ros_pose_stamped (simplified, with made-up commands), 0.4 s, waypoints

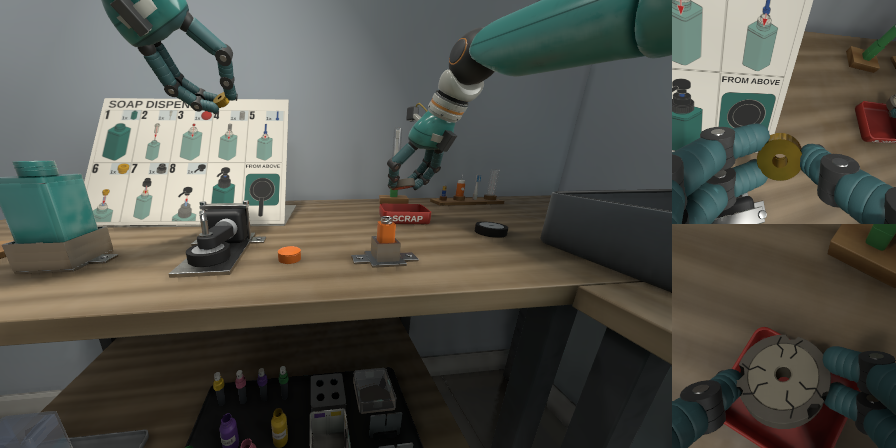R 725 114 86, 32 43 -85, 79 -61 -1, 44, tips 0 -31 145, 12 30 146, -12 30 146. L 485 370 231, 73 -8 -68, 22 -92 34, 16, tips 0 16 145, 12 -16 146, -12 -16 146. Base. Head 24 17. Camera 180 38 146, 88 39 -29, 40 -91 0
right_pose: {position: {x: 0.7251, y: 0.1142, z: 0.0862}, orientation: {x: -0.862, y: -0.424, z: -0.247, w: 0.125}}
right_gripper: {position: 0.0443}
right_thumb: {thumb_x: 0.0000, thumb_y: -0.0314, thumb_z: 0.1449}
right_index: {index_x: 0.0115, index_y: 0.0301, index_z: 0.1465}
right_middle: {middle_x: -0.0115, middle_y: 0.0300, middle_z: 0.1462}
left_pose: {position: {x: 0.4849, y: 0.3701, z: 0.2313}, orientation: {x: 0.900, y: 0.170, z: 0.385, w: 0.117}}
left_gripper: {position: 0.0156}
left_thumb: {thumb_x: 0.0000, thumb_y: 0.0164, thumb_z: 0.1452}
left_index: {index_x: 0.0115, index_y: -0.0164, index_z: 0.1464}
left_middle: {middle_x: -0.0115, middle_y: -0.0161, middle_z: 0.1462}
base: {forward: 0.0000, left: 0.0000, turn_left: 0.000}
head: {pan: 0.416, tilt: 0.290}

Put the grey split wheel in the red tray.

right_pose: {position: {x: 0.7209, y: 0.1121, z: 0.0703}, orientation: {x: -0.863, y: -0.423, z: -0.248, w: 0.124}}
right_gripper: {position: 0.0294}
right_thumb: {thumb_x: 0.0000, thumb_y: -0.0163, thumb_z: 0.1412}
right_index: {index_x: 0.0115, index_y: 0.0177, index_z: 0.1439}
right_middle: {middle_x: -0.0115, middle_y: 0.0189, middle_z: 0.1443}
left_pose: {position: {x: 0.4850, y: 0.3696, z: 0.2313}, orientation: {x: 0.900, y: 0.170, z: 0.385, w: 0.117}}
left_gripper: {position: 0.0009}
left_thumb: {thumb_x: 0.0000, thumb_y: -0.0003, thumb_z: 0.1385}
left_index: {index_x: 0.0115, index_y: -0.0034, index_z: 0.1417}
left_middle: {middle_x: -0.0115, middle_y: -0.0017, middle_z: 0.1405}
base: {forward: 0.0001, left: 0.0000, turn_left: 0.000}
